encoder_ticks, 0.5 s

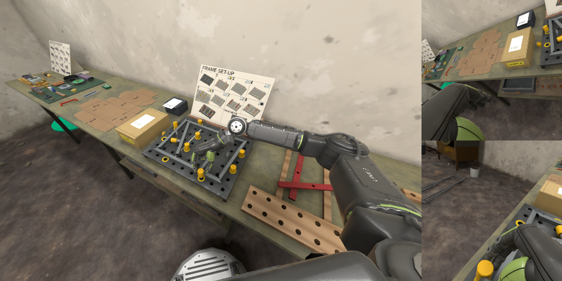R joints 70 40 -81 97 109 -54 -13, 416 -31 915, -40 22 -89, 42 91 4, 17, tips 15 30 124, 23 64 126, 6 60 125, -11 42 56, -22 42 51. L joints 74 108 -35 120 104 -86 20, 303 432 1178, 0 0 -100, -100 0 0, 96, tips 15 12 123, 21 -106 124, 4 -106 125, -13 -107 122, -28 -104 102. Torso joints 419. Base. Head -10 45. Camera 102 -13 1390, 70 -12 -71, -18 -98 0
2843,2502,1132,3150,3289,1431,1904,17,15,30,124,23,64,126,6,60,125,-11,42,56,-22,42,51,2890,3271,1654,3418,3229,1068,2271,96,15,12,123,21,-106,124,4,-106,125,-13,-107,122,-28,-104,102,419,0,0,2048,1933,2559

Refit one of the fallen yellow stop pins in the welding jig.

2822,2494,1130,3133,3281,1441,1884,2,17,47,119,22,52,123,6,55,123,-11,42,56,-22,42,51,2890,3272,1654,3418,3229,1068,2271,96,15,12,123,21,-106,124,4,-106,125,-13,-107,122,-28,-104,102,419,0,0,2048,1934,2559
